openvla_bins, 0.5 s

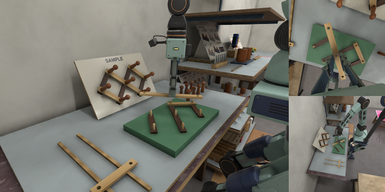R 104 -22 618, -1 94 35, 15 -35 93, 21. Base. Camera 1073, 0 -93 -36

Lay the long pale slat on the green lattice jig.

149 161 143 129 94 115 0 128 128 128
